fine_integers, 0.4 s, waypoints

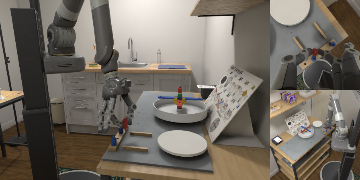R 258 -454 87, 12 -39 -91, -95 -30 0, 14, tips 0 -21 175, 30 103 173, 0 17 177, -30 95 176. Base. Camera 33 -1181 416, 34 91 -25, 93 -36 -2
25752,-45398,8726,23044,-16884,4887,1399,0,-2051,17486,3034,10307,17335,0,1678,17704,-3034,9504,17554,0,0,0

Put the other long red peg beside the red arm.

39590,-42511,12603,23426,-16373,5008,30,0,10,16535,3034,10855,16951,0,-1533,16104,-3034,9461,17573,0,2,2
